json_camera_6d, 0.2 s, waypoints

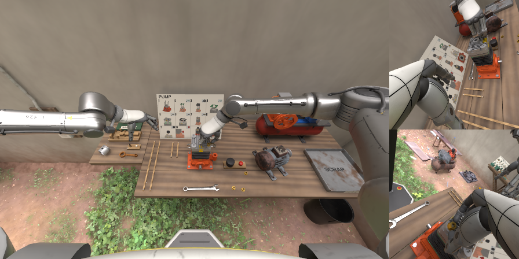R 69 69 685, 1 64 76, -93 28 -23, 10, tips 17 32 122, 18 70 123, 7 48 79, -11 44 71. L -234 18 650, 0 66 76, -79 47 -41, 104, tips 9 10 133, 25 -111 135, 7 -113 136, -11 -113 132. Base. Head 0 49. Camera 782, 0 -66 -75
{"right": {"position": [0.069, 0.069, 0.685], "rotation": [0.366, 0.710, -0.602, -0.931, 0.284, -0.231], "gripper": 0.010, "thumb": [0.017, 0.032, 0.122], "index": [0.018, 0.070, 0.123], "middle": [0.007, 0.048, 0.079], "ring": [-0.011, 0.044, 0.071]}, "left": {"position": [-0.234, 0.018, 0.650], "rotation": [0.618, 0.595, -0.515, -0.787, 0.466, -0.406], "gripper": 0.104, "thumb": [0.009, 0.010, 0.133], "index": [0.025, -0.111, 0.135], "middle": [0.007, -0.113, 0.136], "ring": [-0.011, -0.113, 0.132]}, "base": [0.000, 0.000, 0.000], "head": [0.001, 0.850]}

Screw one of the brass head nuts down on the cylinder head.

{"right": {"position": [0.067, 0.070, 0.683], "rotation": [0.771, 0.483, -0.415, -0.636, 0.586, -0.501], "gripper": 0.011, "thumb": [0.016, 0.033, 0.122], "index": [0.018, 0.070, 0.123], "middle": [0.007, 0.047, 0.080], "ring": [-0.011, 0.044, 0.070]}, "left": {"position": [-0.234, 0.018, 0.651], "rotation": [0.618, 0.594, -0.515, -0.786, 0.466, -0.405], "gripper": 0.103, "thumb": [0.009, 0.010, 0.133], "index": [0.025, -0.112, 0.135], "middle": [0.007, -0.113, 0.136], "ring": [-0.011, -0.113, 0.132]}, "base": [0.000, 0.000, 0.000], "head": [0.002, 0.850]}
